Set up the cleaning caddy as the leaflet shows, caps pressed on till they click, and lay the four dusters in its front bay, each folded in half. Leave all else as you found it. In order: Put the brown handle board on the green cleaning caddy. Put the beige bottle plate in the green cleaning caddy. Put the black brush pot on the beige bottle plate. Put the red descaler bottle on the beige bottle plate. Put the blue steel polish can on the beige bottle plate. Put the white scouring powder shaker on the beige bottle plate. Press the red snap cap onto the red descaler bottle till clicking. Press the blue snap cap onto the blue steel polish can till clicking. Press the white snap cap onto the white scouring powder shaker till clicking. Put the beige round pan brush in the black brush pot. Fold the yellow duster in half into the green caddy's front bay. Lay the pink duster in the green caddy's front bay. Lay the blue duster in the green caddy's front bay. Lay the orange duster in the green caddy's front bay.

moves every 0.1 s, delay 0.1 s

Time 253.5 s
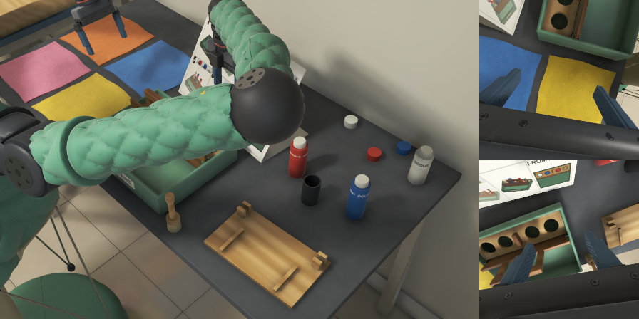C547 R494723514500600493563494422075e507637395 L402733580529592472431500427110e269712630

R519492484e494499487
R519492483500502498500e495500487
R519492482500503497500e495501486
R519492482501503497500e495502485
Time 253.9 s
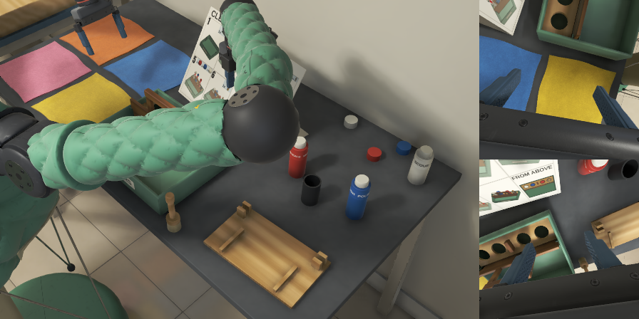C547 R502721507503600494559493420075e504639386 L402733580529592472431500427110e269712630

R518494482501502498500e495503486
R518494481501502499500e496504486
R518495480501502499500e496506486
R517495480501502498500
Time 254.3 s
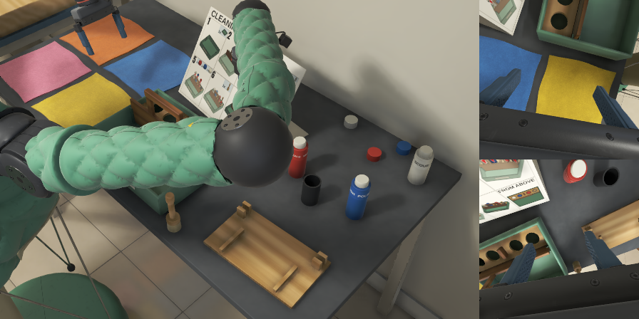C547 R510719500504600496557494418075e501642377 L402733580529592472431500427110e269712630

R517496480501502498500
R516496480501502499500
R516497480500502499500
R515498481500502499500
